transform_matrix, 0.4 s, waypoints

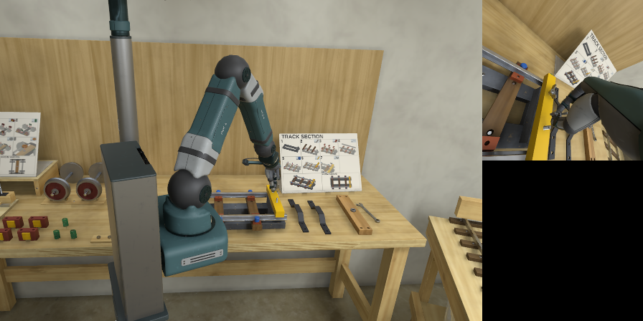R 505 282 164, 12 -12 -99, 72 70 1, 5, tips 16 31 124, 16 59 125, 7 45 62. Base. Camera -188 -799 781, 41 83 -37, 90 -43 4
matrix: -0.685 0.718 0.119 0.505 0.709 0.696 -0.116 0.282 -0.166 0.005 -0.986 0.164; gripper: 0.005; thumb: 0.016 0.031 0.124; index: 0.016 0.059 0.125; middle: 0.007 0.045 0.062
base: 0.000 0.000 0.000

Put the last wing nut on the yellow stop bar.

matrix: -0.651 0.751 0.112 0.509 0.741 0.661 -0.118 0.260 -0.163 0.007 -0.987 0.148; gripper: 0.000; thumb: 0.016 0.041 0.121; index: 0.017 0.050 0.122
